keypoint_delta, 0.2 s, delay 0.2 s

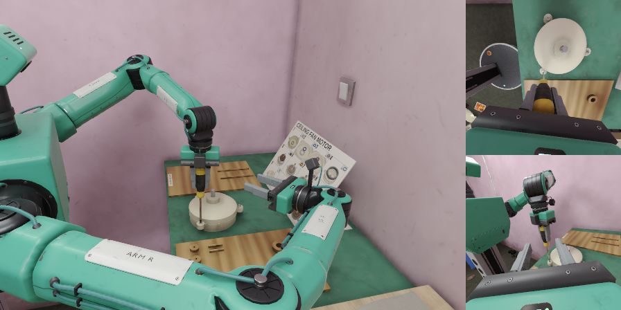R 69 388 693, -80 3 60, 60 -1 80, 50. L -88 462 809, -2 100 1, 100 2 5, 29. Base. Camera 651, 1 41 91, 100 -2 0

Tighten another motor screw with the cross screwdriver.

R500500500500500500500500500 L498469510490499510515501488 B500500500
